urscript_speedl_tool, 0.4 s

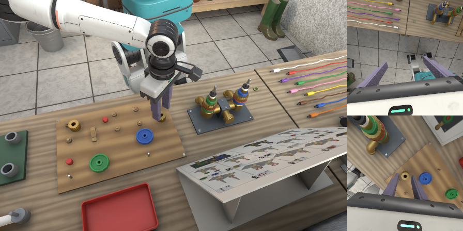R -9 524 370, 0 100 0, -52 -1 -85, 44. L 321 251 745, 0 100 0, -82 0 -57, 128. Base. Camera 1429, 5 83 56, 100 -6 0

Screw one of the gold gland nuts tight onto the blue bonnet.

speedl(in_tool([-0.002, 0.002, 0.043, 0.00, 0.00, 0.00]), a=5) # right
rq_move(168) # right
speedl(in_tool([0.000, 0.000, 0.000, 0.00, 0.00, 0.00]), a=5) # left
rq_move(0) # left
set_base([0.000, 0.000, 0.000])
